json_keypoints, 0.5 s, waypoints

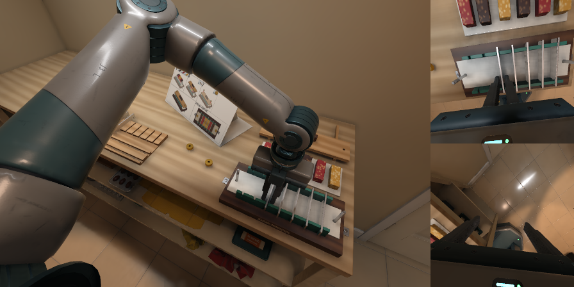R 431 -491 126, 0 0 -100, -87 -49 0, 128. L 447 -44 54, 0 0 -100, -18 -98 0, 15. Base. Camera 132 20 562, 67 20 -71, 29 -96 0
{"right": {"points": [431.3, -491.4, 245.7, 495.8, -454.7, 125.8, 366.8, -527.2, 125.5]}, "left": {"points": [447.6, -45.0, 173.9, 444.1, -61.5, 53.9, 450.2, -27.3, 54.0]}, "base": [0.0, 0.0, 0.000]}

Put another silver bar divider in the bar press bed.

{"right": {"points": [431.7, -491.4, 245.5, 496.0, -454.6, 125.6, 367.1, -527.2, 125.4]}, "left": {"points": [448.5, -41.8, 194.9, 444.3, -60.8, 74.8, 451.3, -21.7, 74.9]}, "base": [0.1, 0.0, 0.000]}
